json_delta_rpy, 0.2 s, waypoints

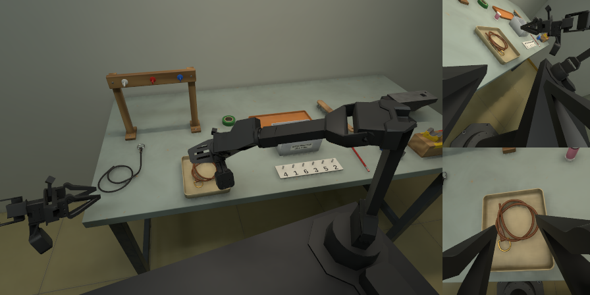R 425 -181 143, 65 -4 -76, -1 -100 3, 45. L 343 158 176, 19 -94 -29, -84 -31 44, 66. Camera -128 -27 693, 70 -24 -68, -33 -94 0

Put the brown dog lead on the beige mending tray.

{"done": true}
